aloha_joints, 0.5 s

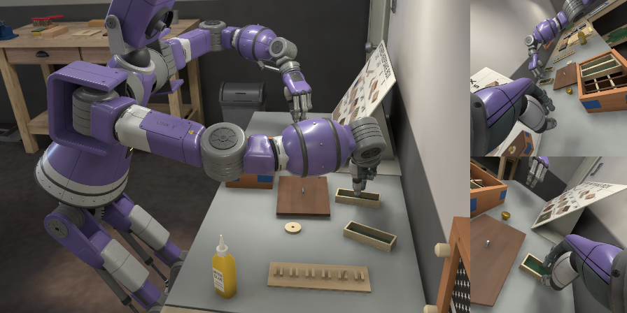R joints 105 15 -65 40 101 -74 -64, 654 -54 913, 1 5 -100, 15 99 5, 14, tips 15 32 124, 24 61 125, 6 61 125, -10 40 66. L joints 127 78 -101 110 119 -47 -40, 477 239 973, 8 -15 -99, -49 85 -17, 14, tips 15 -32 125, 24 -61 125, 7 -61 125, -10 -40 66. Torso joints 398. Base. Camera 587 -1032 1507, -21 86 -46, 98 21 -6
[2.212, 1.364, -1.768, 1.926, 2.073, -0.815, -0.704, 0.15, 0.015, -0.032, 0.125, 0.024, -0.061, 0.125, 0.007, -0.061, 0.125, -0.010, -0.040, 0.066, 1.834, 0.268, -1.134, 0.705, 1.755, -1.291, -1.119, 0.15, 0.015, 0.032, 0.124, 0.024, 0.061, 0.125, 0.006, 0.061, 0.125, -0.010, 0.040, 0.066, 0.398, 0.000, 0.000, 0.000]

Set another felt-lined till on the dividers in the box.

[2.212, 1.364, -1.768, 1.925, 2.073, -0.816, -0.705, 0.15, 0.015, -0.033, 0.125, 0.024, -0.062, 0.125, 0.007, -0.061, 0.125, -0.010, -0.040, 0.066, 1.804, 0.257, -1.123, 0.680, 1.754, -1.270, -1.154, 0.15, 0.015, 0.032, 0.124, 0.024, 0.061, 0.125, 0.006, 0.061, 0.125, -0.010, 0.040, 0.066, 0.398, 0.000, 0.000, 0.000]
